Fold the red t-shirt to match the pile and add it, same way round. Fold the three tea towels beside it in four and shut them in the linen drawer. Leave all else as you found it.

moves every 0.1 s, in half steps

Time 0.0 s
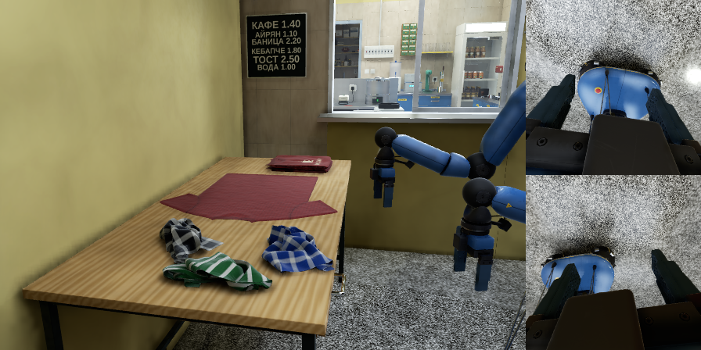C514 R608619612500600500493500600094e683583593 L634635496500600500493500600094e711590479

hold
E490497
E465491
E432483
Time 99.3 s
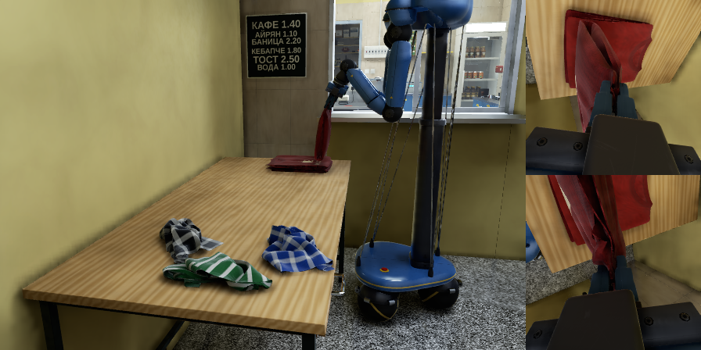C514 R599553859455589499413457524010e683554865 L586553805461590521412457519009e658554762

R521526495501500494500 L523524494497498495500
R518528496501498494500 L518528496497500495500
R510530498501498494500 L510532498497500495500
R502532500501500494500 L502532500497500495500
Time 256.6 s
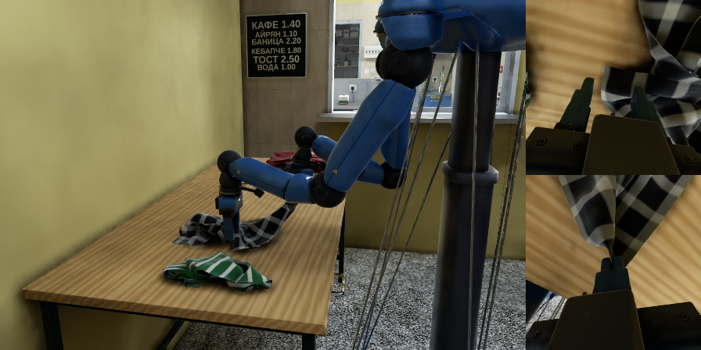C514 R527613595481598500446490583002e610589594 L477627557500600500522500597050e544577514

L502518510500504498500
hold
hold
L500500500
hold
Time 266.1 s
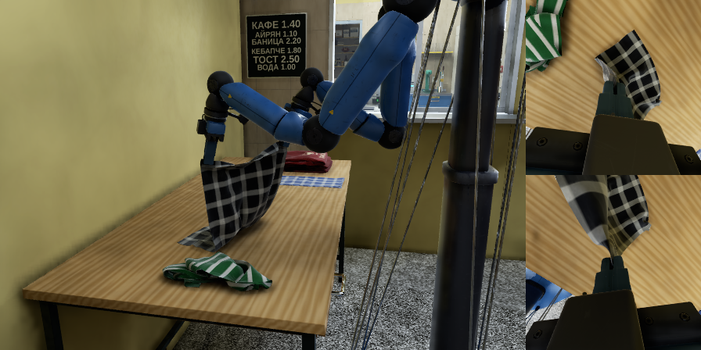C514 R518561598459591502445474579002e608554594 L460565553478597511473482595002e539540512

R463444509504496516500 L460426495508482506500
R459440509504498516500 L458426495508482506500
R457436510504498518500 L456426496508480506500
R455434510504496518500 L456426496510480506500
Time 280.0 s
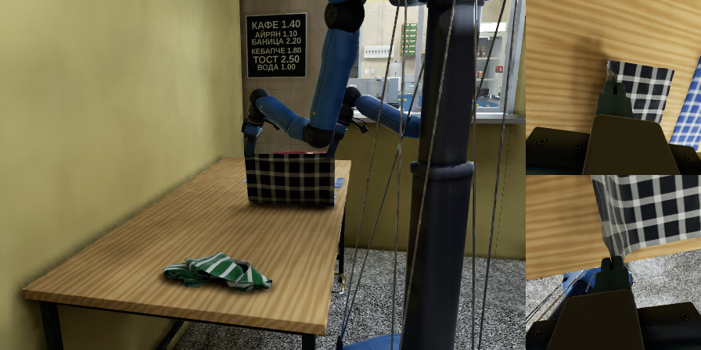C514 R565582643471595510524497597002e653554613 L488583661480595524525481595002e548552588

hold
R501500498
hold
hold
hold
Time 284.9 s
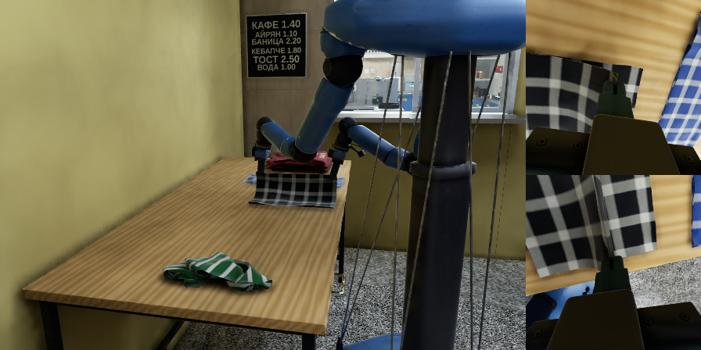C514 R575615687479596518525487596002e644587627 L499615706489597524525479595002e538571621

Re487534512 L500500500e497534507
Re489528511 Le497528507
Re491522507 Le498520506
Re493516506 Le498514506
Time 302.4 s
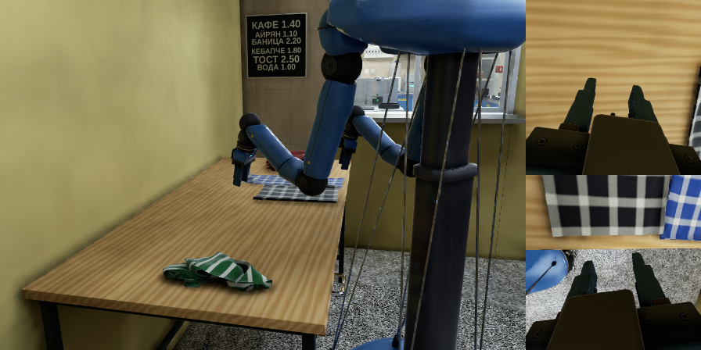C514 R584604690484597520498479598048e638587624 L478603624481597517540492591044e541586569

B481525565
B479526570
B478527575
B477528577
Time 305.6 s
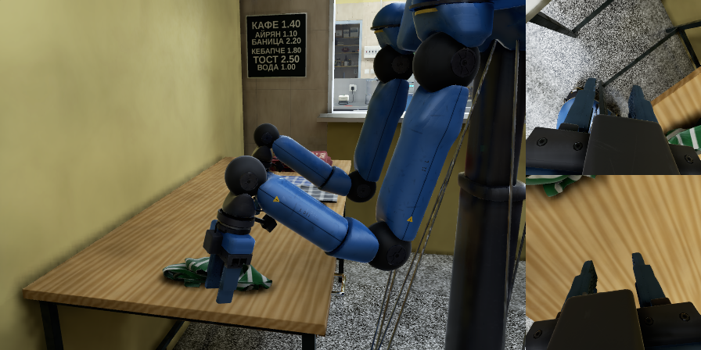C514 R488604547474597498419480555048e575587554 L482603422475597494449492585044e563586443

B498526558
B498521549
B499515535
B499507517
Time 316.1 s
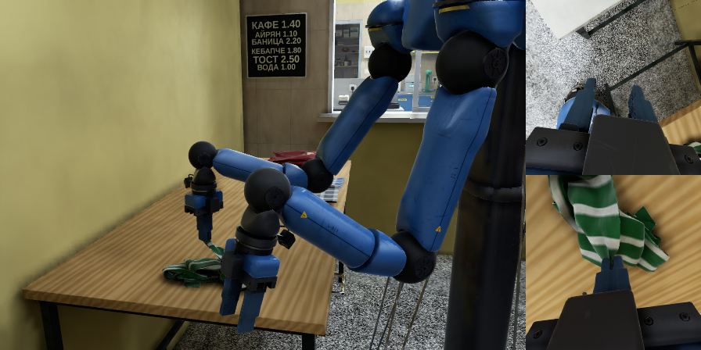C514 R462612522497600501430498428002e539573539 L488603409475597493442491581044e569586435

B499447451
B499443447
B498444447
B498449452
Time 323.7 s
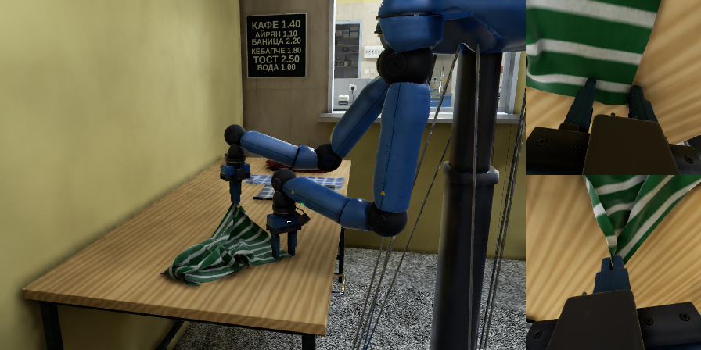C514 R477613602497600500414497449002e556573597 L516638544498600499589502545044e578589493

L502504500501500498497
hold
L502504501500502498497
hold
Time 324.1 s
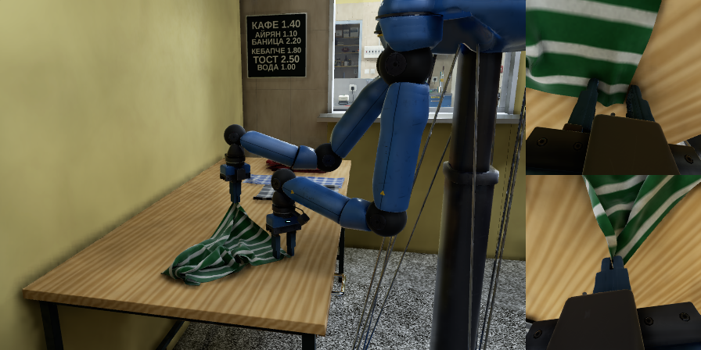C514 R477613602497600500414497449002e556573597 L516638544499600499590501544039e577589493

L502504500501500498497
hold
L502504500500500498497
hold
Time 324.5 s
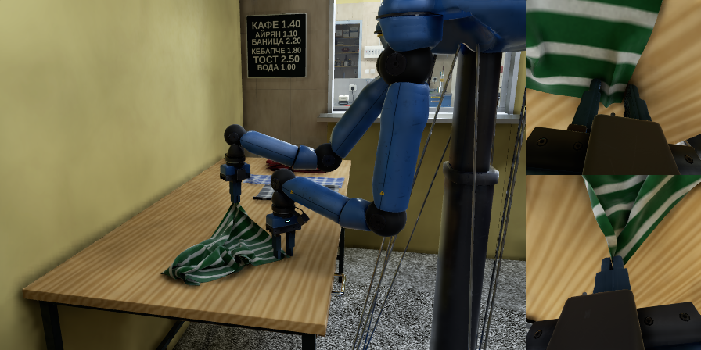C514 R477613602497600500414497449002e556573597 L516638544499600499590501545033e577589493

L502504500502500500497
hold
L502504500500500498496
hold
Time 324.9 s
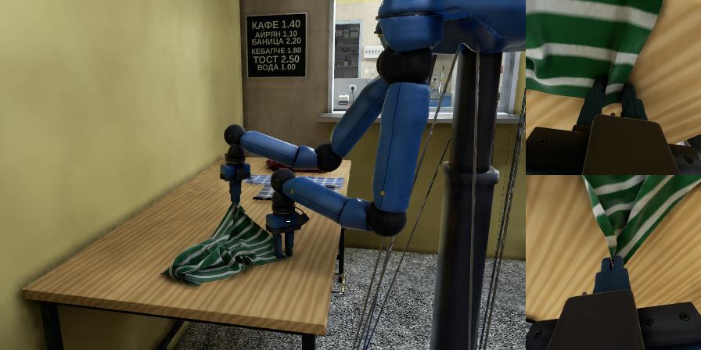C514 R477613602497600500414497449002e556573597 L516638544499600500589501545027e577589493

L502504500500500498496
hold
L504504499502500500496
hold
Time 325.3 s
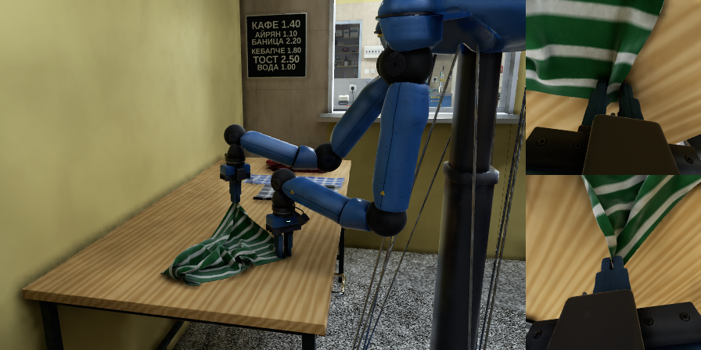C514 R477613602497600500414497449002e556573597 L516638544499600500589501545019e577589493

L502504500500500498496
L502504500
L502504500500500498496
hold
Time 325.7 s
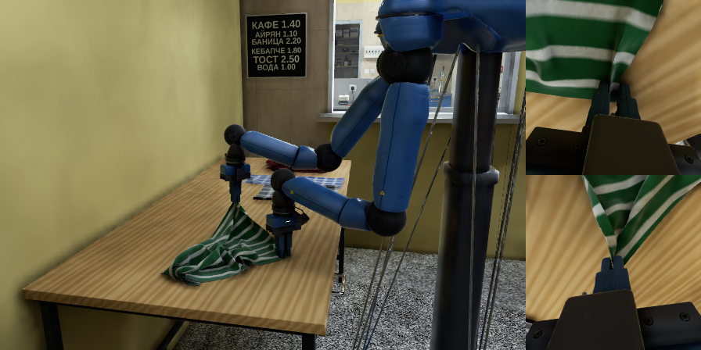C514 R477613602497600500414497449002e556573597 L516638544500600500589501545014e577589493

L502504500500500500496
L502504500500500500494
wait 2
L502504500500500500495
hold
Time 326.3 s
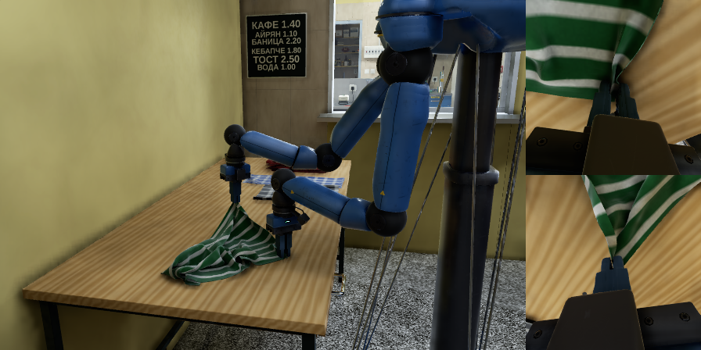C514 R477613602497600500414497449002e556573597 L516638544499600500589501545012e577589493

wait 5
L500502500
L500500500
L502498500
L502492500
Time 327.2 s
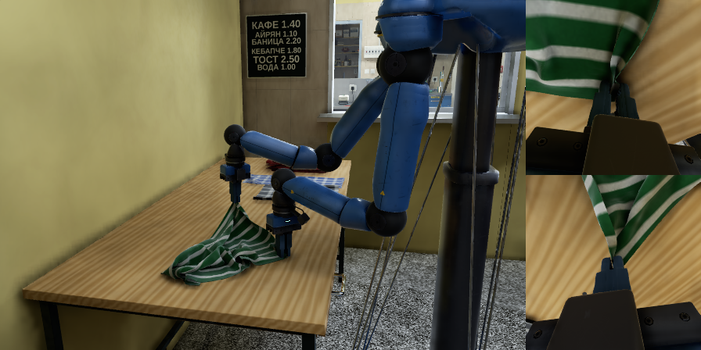C514 R477613602497600500414497449002e556573597 L516638544499600500589501545011e577589493

L500488500
L500478500
L500472500
L500476500
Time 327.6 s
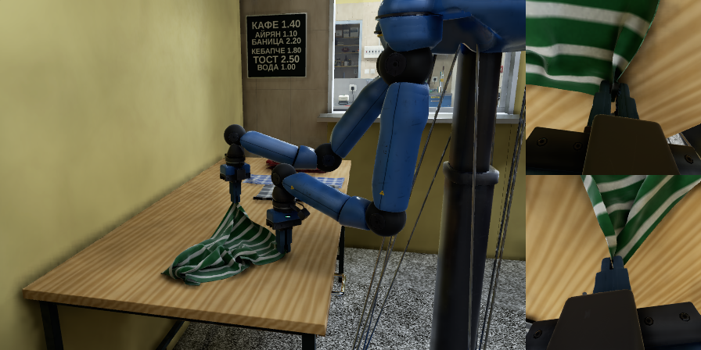C514 R477613602497600500414497449002e556573597 L517634544499600500589501545011e577589493

L500482500
L500490500
hold
hold
hold
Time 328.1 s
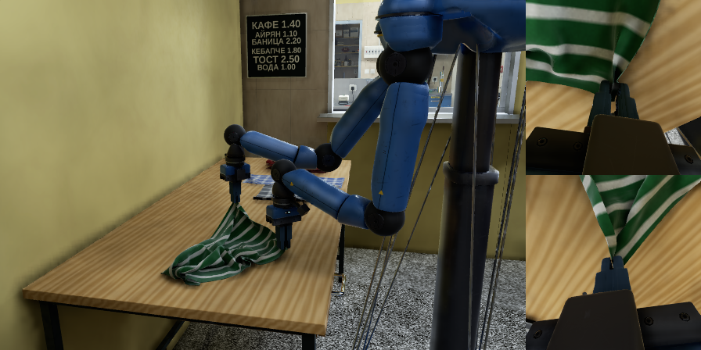C514 R477613602497600500414497449002e556573597 L516631544499600500589501545011e577589494

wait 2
R500494500 L500494500
R500482500e500484500 L500482500e500484500
R500470500e500466500 L500470500e500466500
R500458500e500458500 L502460500e500458500
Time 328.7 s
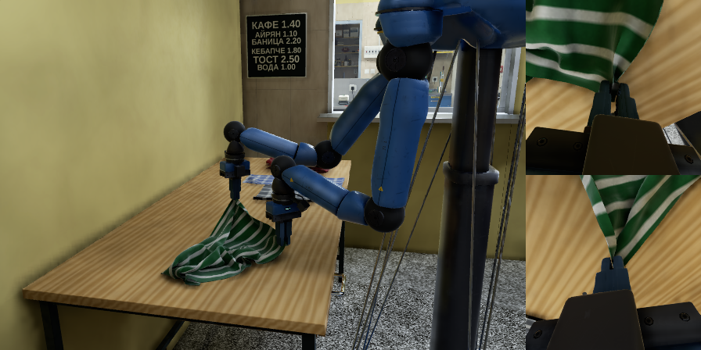C514 R477609602497600500414497449002e556570597 L516627544499600500589501545011e576586494

R502450500e498458500 L502450500e498460500
R502450500e498458500 L502450500e498460500
R500456500e500460500 L500456500e498460500
R500460500e500460500 L500460500e498460500
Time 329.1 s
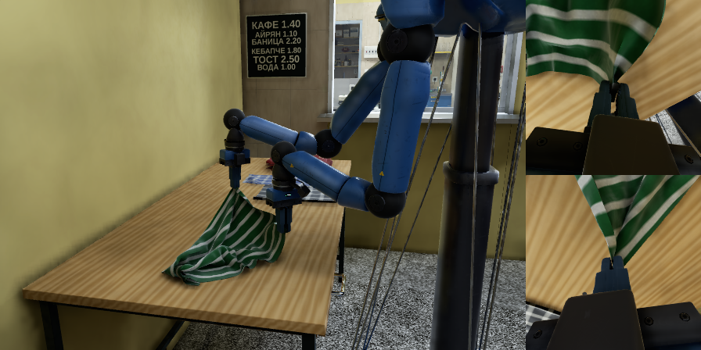C514 R477598602497600500414497449002e556561597 L517617544499600500589501545011e576577494

R500460500e500460500 L500460500e500460500
R500460500e500460500 L500460500e500460500
R500460500e500460500 L500462500e500460500
R500460500e500460500 L500460500e500460500
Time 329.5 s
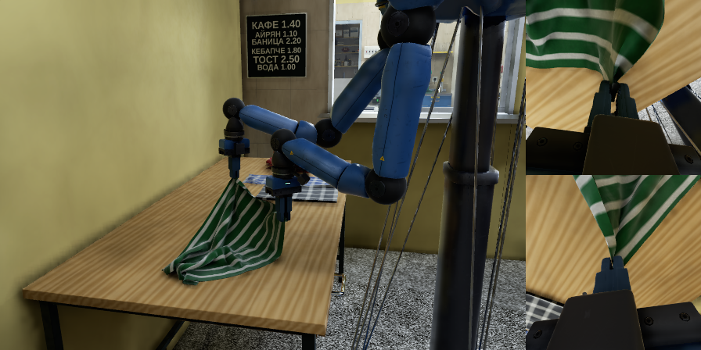C514 R477589602497600500414497449002e556552597 L516608544499600500589501545011e576568494

R500460500e500460500 L500460500e500460500
R500460500e500460500 L500460500e500460500
R500462500e500460500 L500462500e500460500
R500466500e502462500 L500466500e500460500
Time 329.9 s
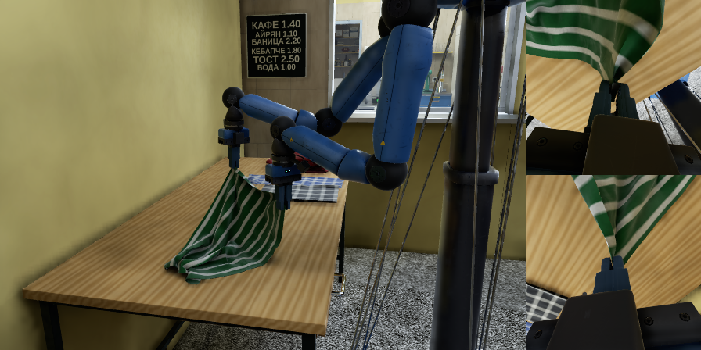C514 R477581602497600500414497449002e556543597 L516599544499600500589501545011e576559494

R502476500e504466499 L502476500e501464498
R502490500 Le501480498
hold
hold
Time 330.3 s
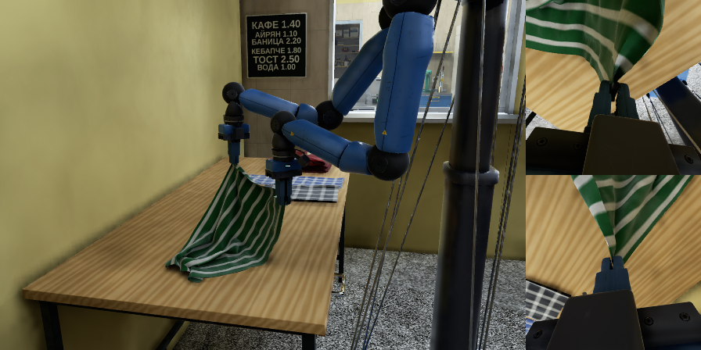C514 R477578602497600500414497449002e556538597 L517596544499600500589501545011e577554494

hold
hold
L500498500
hold
hold
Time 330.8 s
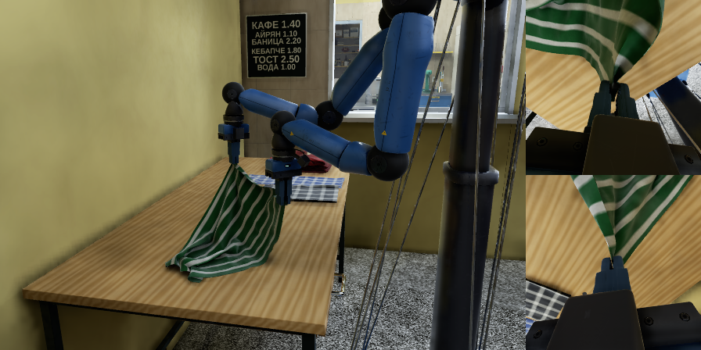C514 R477578602497600500414497449002e556538597 L516596544499600500589501545011e577554494

R504494507500504502500 L491492496502504501500
R508492515500510502500 L480484493503510505500
R514488525499520504500 L462472488505516511500
R521482536498528509500 L449462485506520515500
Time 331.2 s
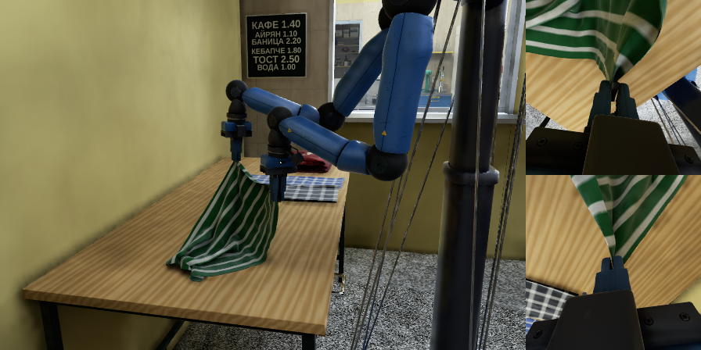C514 R479576606494600500409494459002e558540598 L510592542494600503593505536011e576554494

R524478540498530509500 L443454487507524519500
R525478537500532508500 L440452490507526521500
R524478531500532508500 L442454497507526519500
R523476525498532509500 L443454503504526518500
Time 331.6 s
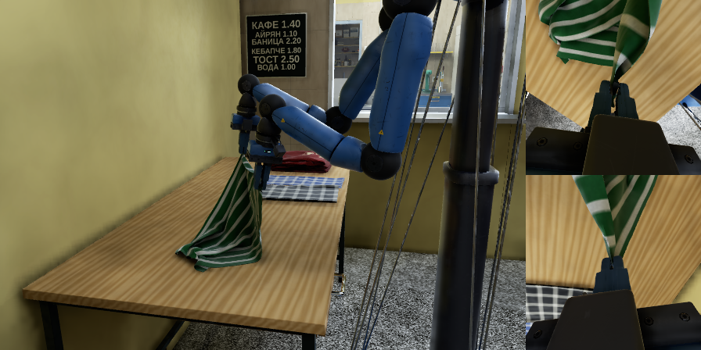C514 R485571613487599502403488482002e564543600 L497582541481598511597517518011e573554495

R522476522496530511500 L443452510500528516500
R524476521497530513500 L446452513497528513500
R525476519495530514500 L446450515495528512500
R525474517495530515500 L445448517495528514500
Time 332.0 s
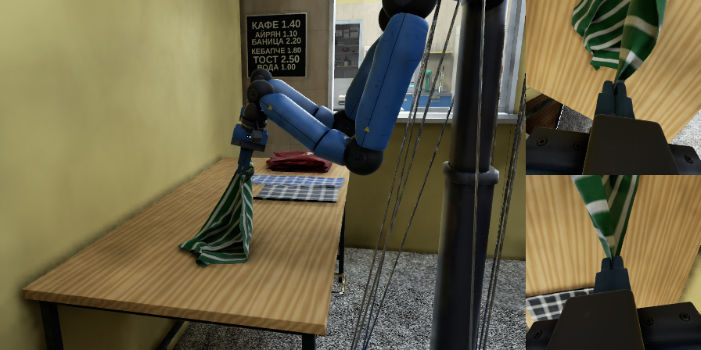C514 R490565618477597503403477505002e571546601 L485571544474596514596527496004e563552500

R524472515497530515500 L446450517495528514497
R523474509497528513500 L450454516495528512500
R514484505498516507500 L469472509498516507500
hold
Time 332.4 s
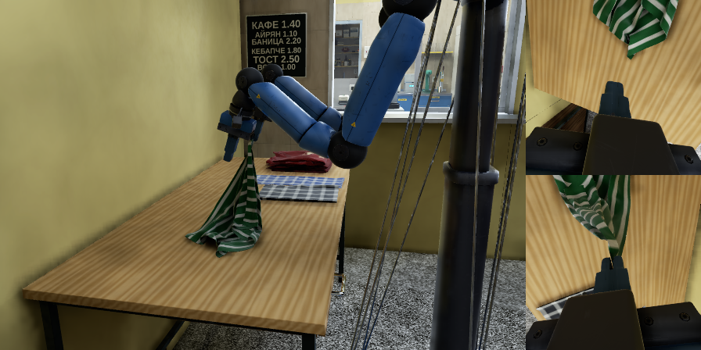C514 R494561620470595505407470521002e576549601 L476563547470594516592533481000e554549504

L500500500500500500500
R500500500500500500500 L502500500
hold
L500500500
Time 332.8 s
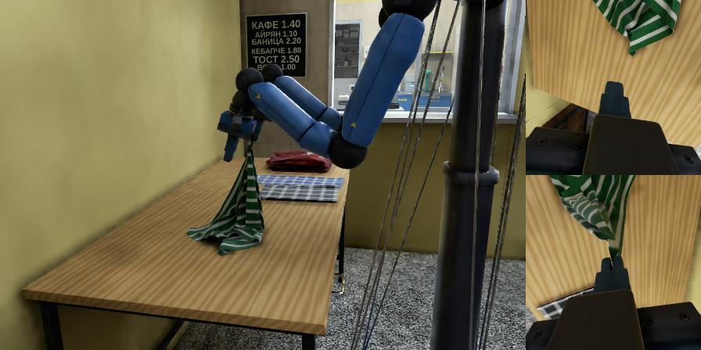C514 R493561620471595505407470521002e576549601 L476563547470594515592533481000e554549504

hold
hold
hold
hold
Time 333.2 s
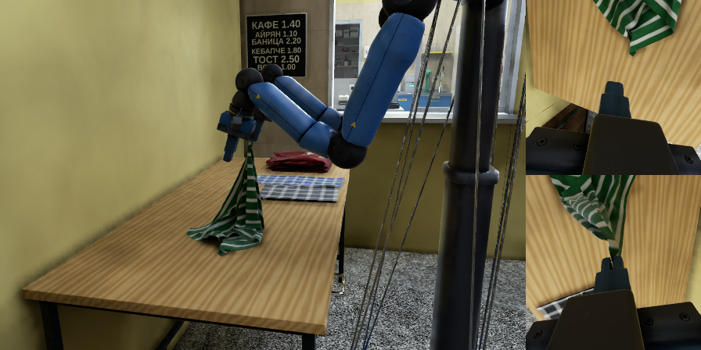C514 R493561620471595505407470520002e576549601 L476563547470594515592533481000e554549504

hold
L502498500
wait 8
R504504509502496500500 L499508506500500498540
R507512521504490499500 L499520515497500497540
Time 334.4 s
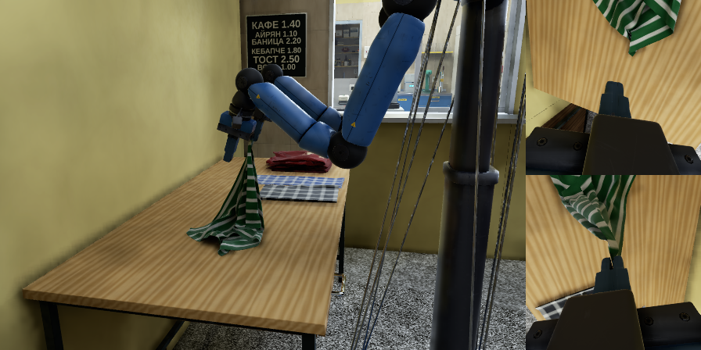C514 R494562620471595505406470519002e576549601 L476564547470594515593532481000e554549505

R513526538507482496500 L500534527496500491540
R516536552509476496500 L501548537495502487540
R519542561511472495500 L500556541493502487540
R521542563513470495500 L502560543493500487530
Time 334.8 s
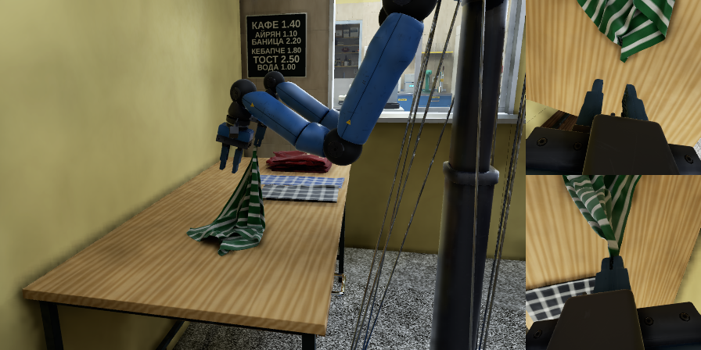C514 R497569631473596506404473501002e580550604 L476574554478597511595523479035e552547508

R521542563513470495500 L502560543492500485500
R521542563513472495500 L502558543492500485500
R521542563513470495500 L500558543493502487500
R521542563513470495500 L500558541495502487500
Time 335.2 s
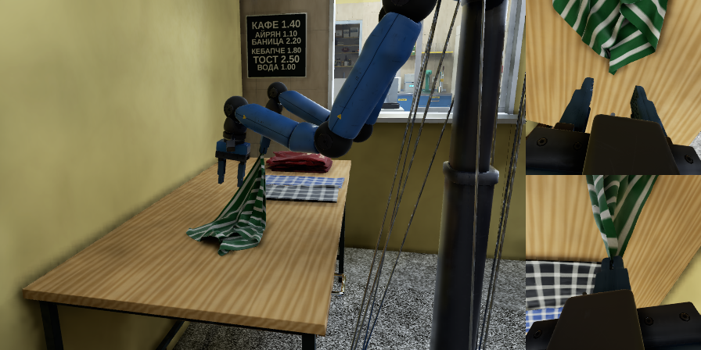C514 R502579645475596510405478476002e583550606 L476588564489599505597512477050e547543515

R521540561511472495500 L500556541494500485500
R518538557511474495500 L501552539493500487500
R514528542509480496500 L501538529496500491500
R508516527506488499500 L500524516499500494500
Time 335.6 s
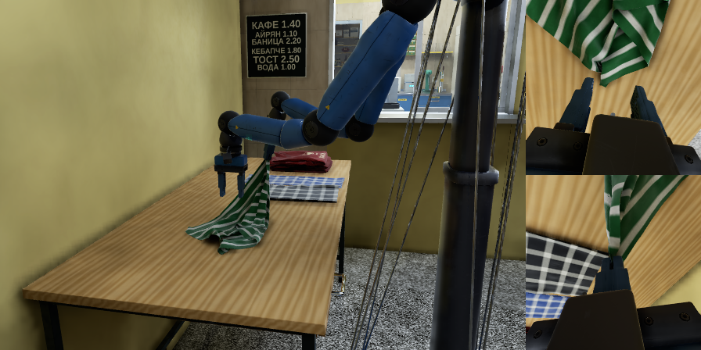C514 R506587657476596512411484457002e585550608 L476599572499600500597501477050e540537522

R505506511504494499500 L501510506
L502502500
hold
hold
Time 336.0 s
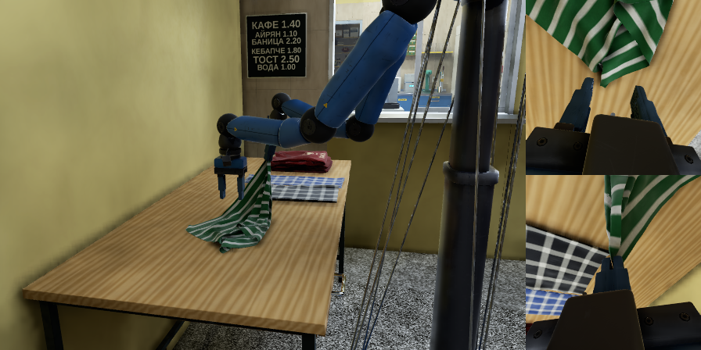C514 R506588658476596513412485455002e585550608 L476600573500600500597500477050e539536523

hold
hold
hold
R500500498
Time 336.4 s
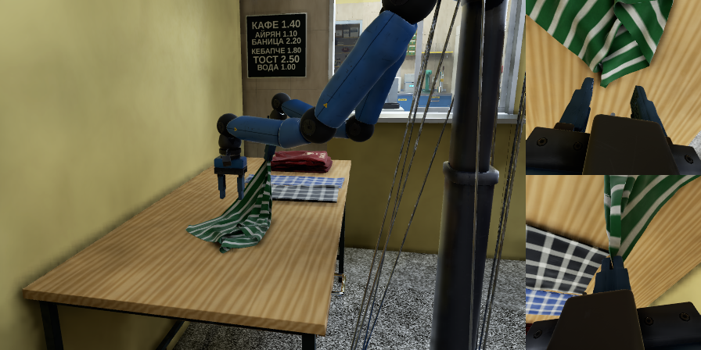C514 R506588658476596513412485455002e585550608 L476601573500600500597500477050e539536523

R497498497500498500500 L501498496 B500500499
R495498495 L501500494 B500500497
R495498495 L498500492500498500500 B500500496
R492500494500498500500 L498500490 B500500495
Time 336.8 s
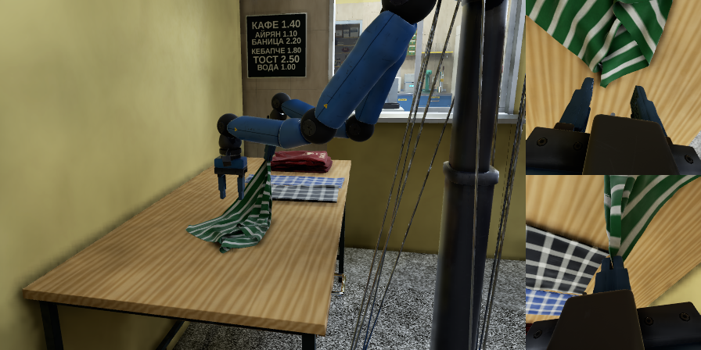C514 R506588658476596513412485455002e585550609 L476600573500600501597500477050e539536523

R489500490 L497500488498498500500 B500500494
R489500488500496500500 L497500486498496500500 B500500493
R488500486500496500500 L496498485500496500500 B500500492
R486498485500496500500 L497498480500496500500 B500500491
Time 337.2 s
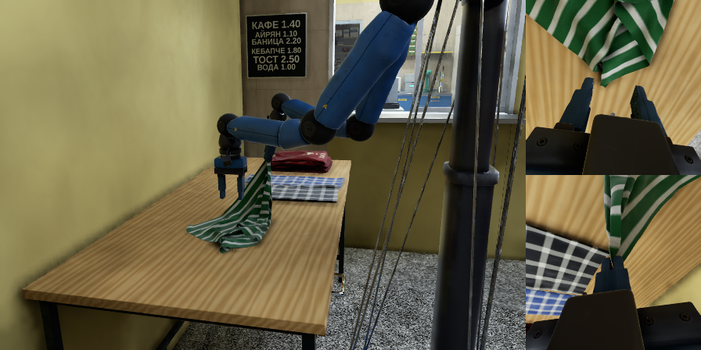C514 R506588658477596513412485454002e586550609 L476600573500600500597500477050e539537523

R483498484500496500500 L496500478500496500500 B500500490
R481500483500496500500 L494500479500496500500 B500500488
R480500481500494500500 L493500477500496500500 B500500487
R477498480500494500500 L495500475500494500500 B500500486
